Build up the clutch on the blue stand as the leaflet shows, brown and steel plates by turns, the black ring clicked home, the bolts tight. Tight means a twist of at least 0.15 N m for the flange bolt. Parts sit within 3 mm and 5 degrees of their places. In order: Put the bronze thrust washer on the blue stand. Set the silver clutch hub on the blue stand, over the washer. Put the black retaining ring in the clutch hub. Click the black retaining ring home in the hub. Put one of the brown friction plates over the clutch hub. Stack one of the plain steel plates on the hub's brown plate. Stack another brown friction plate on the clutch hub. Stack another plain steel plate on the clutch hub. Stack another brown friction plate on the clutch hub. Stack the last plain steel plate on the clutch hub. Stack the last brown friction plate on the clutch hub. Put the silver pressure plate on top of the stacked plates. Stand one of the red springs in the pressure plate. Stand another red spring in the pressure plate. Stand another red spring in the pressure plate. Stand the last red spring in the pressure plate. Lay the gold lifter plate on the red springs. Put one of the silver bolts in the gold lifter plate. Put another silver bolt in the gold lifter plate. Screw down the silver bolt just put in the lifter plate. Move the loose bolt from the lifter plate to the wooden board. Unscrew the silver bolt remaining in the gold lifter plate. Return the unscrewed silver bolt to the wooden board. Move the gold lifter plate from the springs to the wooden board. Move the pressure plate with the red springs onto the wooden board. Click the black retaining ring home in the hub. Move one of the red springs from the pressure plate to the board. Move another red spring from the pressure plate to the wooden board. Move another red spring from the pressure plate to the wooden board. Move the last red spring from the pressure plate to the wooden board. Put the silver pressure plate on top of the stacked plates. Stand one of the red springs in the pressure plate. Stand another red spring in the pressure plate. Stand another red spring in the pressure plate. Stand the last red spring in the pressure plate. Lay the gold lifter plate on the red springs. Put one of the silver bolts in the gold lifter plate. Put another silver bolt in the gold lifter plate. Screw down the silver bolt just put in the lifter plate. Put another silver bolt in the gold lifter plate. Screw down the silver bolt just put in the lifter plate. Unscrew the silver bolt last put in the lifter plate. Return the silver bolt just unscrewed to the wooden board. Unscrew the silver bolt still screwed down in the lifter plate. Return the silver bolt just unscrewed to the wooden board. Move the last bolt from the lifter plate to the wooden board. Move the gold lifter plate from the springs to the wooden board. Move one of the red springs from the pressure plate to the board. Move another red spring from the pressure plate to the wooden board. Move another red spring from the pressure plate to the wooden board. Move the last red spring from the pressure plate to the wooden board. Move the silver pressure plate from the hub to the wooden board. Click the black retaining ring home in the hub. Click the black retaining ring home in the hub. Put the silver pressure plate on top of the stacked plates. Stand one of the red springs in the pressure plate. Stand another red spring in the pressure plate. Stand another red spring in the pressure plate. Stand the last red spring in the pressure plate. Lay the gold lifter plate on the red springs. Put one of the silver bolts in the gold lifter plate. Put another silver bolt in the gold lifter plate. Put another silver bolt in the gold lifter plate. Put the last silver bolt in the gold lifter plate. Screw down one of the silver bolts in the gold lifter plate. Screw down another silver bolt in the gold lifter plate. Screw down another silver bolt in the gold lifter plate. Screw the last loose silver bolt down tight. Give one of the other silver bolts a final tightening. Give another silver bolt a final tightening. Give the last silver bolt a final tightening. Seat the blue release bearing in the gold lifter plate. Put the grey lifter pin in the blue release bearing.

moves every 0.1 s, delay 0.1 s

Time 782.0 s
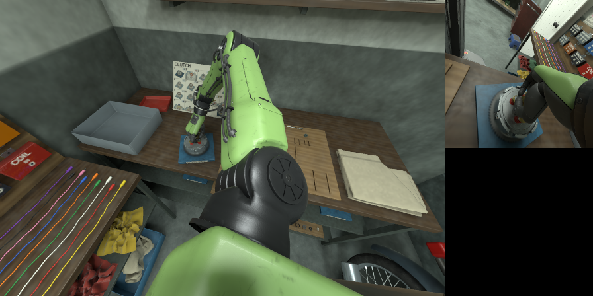C552 R473642373500600504442504418000t518535606i518556608m507544570r490541562e513540356 E434552

Rt499509496i503492496
Rt498509496
Rt498509497
Rt499510496i500492496
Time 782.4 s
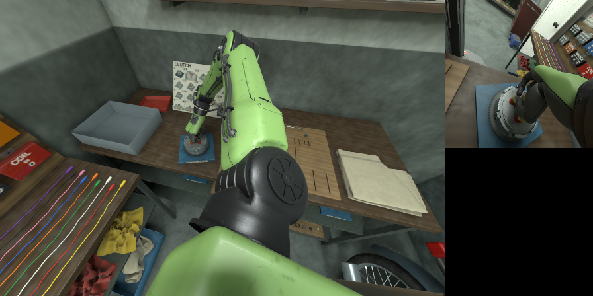C552 R473642373500600504442504418000t515536606i522555608m507544570r490541562e513540355 E434552

Ri499491496
Rt497502499i502498500
Rt495499499i502501500
Rt495498499i502503500
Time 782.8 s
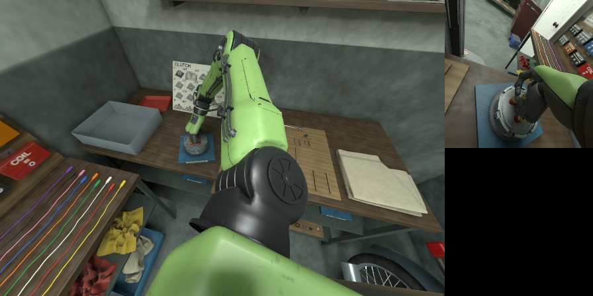C552 R473642373500600504442504418000t512538606i526554608m507544570r490541562e513540355 E434552

Rt498497500i501504500
Rt504497500i497505500
Rt509497500i493505500
Rt510497500i491503500
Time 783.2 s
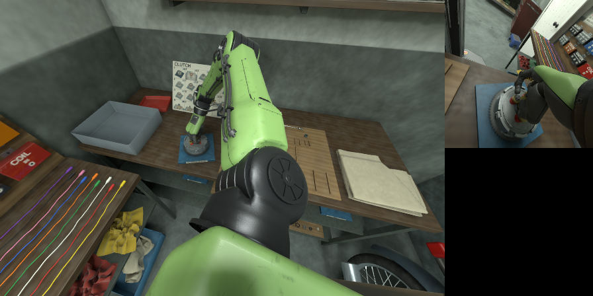C552 R473642373500600504442504418001t509535606i527558608m507544570r490541562e513540355 E434552

Rt507500500i494500500
Rt503504499i498494499
Rt501508498i501490498
Rt501509497i502490497
